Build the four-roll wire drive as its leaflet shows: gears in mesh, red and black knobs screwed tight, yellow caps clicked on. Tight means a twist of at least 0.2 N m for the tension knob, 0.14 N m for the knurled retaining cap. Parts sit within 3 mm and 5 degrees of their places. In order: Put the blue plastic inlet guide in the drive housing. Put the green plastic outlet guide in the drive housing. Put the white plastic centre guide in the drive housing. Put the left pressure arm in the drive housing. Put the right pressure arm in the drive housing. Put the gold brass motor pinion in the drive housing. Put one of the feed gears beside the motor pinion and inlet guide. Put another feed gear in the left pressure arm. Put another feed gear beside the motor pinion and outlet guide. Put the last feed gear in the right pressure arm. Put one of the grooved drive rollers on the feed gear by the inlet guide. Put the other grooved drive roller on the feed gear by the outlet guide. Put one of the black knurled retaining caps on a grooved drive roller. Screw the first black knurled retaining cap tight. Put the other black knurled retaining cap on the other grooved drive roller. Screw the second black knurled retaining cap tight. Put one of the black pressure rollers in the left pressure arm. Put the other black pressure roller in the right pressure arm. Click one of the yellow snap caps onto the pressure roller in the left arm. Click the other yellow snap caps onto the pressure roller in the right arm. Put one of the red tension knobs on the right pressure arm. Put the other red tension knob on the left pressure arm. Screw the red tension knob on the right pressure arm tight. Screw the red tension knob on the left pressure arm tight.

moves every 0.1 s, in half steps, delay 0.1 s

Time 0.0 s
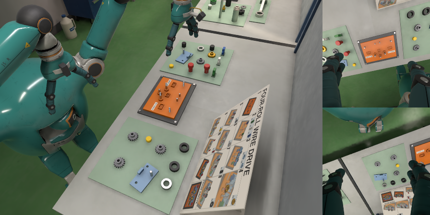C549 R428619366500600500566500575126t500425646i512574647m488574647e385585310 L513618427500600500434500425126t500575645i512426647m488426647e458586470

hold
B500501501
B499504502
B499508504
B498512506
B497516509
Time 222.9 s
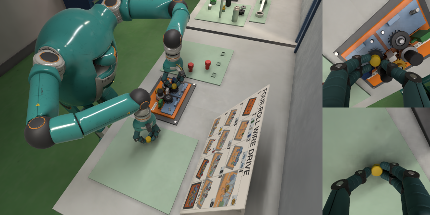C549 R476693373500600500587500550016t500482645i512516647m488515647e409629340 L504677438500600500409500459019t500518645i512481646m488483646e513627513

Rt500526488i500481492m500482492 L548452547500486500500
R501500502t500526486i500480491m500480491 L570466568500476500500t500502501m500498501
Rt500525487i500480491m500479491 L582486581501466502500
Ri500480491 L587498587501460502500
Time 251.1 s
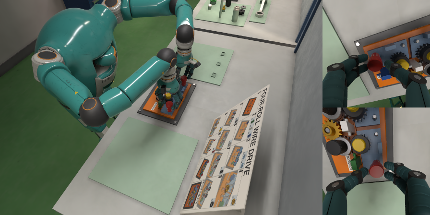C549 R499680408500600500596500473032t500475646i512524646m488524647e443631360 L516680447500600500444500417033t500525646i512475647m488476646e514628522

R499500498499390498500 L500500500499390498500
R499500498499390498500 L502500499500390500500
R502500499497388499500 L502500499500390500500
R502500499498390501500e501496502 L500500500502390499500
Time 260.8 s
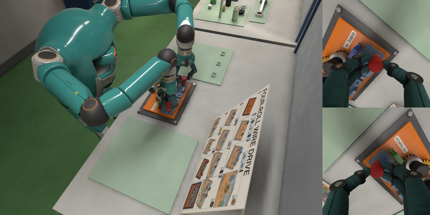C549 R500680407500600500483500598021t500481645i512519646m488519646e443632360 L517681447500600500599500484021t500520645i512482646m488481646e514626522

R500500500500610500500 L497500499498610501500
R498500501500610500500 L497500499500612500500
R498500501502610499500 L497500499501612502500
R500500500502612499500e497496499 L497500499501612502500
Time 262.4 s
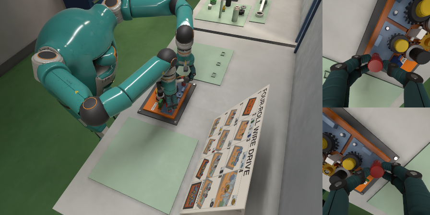C549 R500680408500600500499500400021t500480645i512518646m488519646e443631360 L516681447500600501406500533021t500519645i512481646m488481646e514629522

R502500499500612500500 L501500502498612501500
R502500499500602500500e500496500 L501500502501602502500
R501500497500564500500 L500500500501564502500
L500500500500524500500
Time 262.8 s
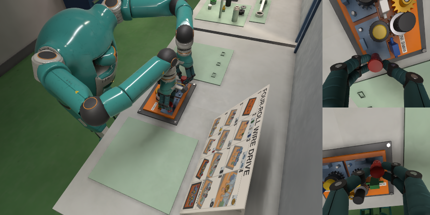C549 R500680408500600500444500417021t500480645i512518646m488519646e443631360 L516681448500600500440500580021t500519645i512481646m488481646e514630522

R500500500500504500500 L500500500500504500500
hold
hold
R500500500500498500500t500509497i500495498m500494498 L500500500500498500500t500492497i500506498m500506498
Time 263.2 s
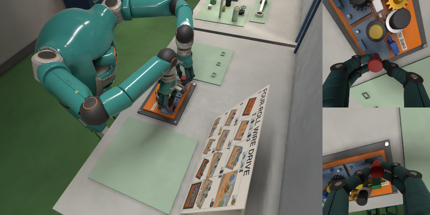C549 R500680408500600500443500418021t500481645i512518646m488519646e443631360 L516681448500600500441500581021t500519645i512481646m488481646e514630522

R499500498500490500500t500503499i500498499m500498499 L500500500500490500500t500497499i500502499m500502499
R499500498500452500500t500499500i500501500m500501500 L500500500500452500500t500501500i500499500m500499500
R499500498500410500500t500498500i500502500m500502500 L500500500500412500500t500502500i500498500m500498500
R498500501500392500500t500497500i500503500m500504500 L500500500502394499500t500503500i500497500m500497500
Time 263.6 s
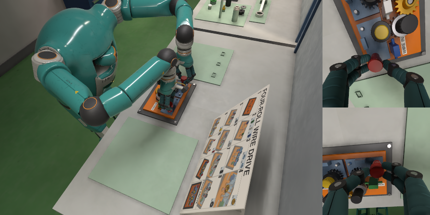C549 R500680408500600500485500401026t500478646i512520646m488521646e443632360 L516681448500600500412500547025t500522645i512479646m488479646e514630522

R498500501500390500500t500497500i500504500m500504500e500496500 L499500498502390499500t500503500i500496500m500497500
R498500501500390500500 L499500498501390497500t500503500
R500500500500390500500t500498500 L502500499499390498500e500490500
R500500500500390500500i500501500 L502500499499388498500m500499500
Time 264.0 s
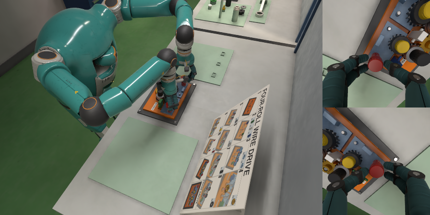C549 R499680408500600500554500416031t500475646i512523646m488524646e443631360 L516681447500600500403500477031t500525645i512476646m488477646e514629522

R499500498499390498500i500501500 L502498499499390498500t500501500m500499500
R499500498499390498500 L499498498500390500500
R499500498500390500500e500494500 L499500498502390499500
R500500500500390500500 L502500499502390499500
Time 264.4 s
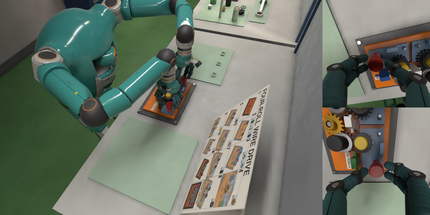C549 R499680407500600500599500484032t500475646i512524646m488524646e443632360 L516681447500600500452500412033t500525645i512476646m488476646e514628522

R500500500499390498500 L502500499501390497500
R499500498499390498500 L501500502499390498500
R501500497498390501500 L500500500499390498500
R502500499498390501500 L502500499500390500500
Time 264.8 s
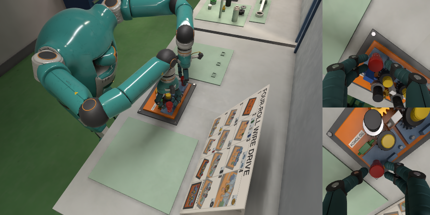C549 R499680407500600500579500562032t500474646i512524646m488524646e443632360 L516681447500600500533500405033t500526645i512476646m488476646e514628522

R501500502500390500500e500494500 L502500499502390499500
R500500500500390500500 L501500502502390499500
R502498499499390498500 L499500503499390498500
R502500499499390498500 L501500502499390498500e499490503
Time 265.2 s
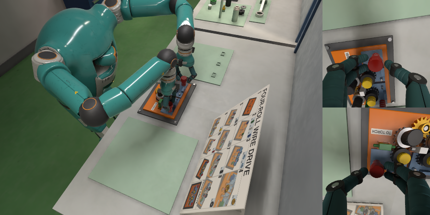C549 R500680407500600500497500600032t500474646i512524646m488524646e443632360 L517681447500600500595500470033t500526645i512476646m488476646e514627522

R500500500500390500500 L501500502502390499500
R500500500498390501500 L500500500502390499500
R501502502498390501500 L498502501500390500500
R501500502500390500500 L500500500499390498500
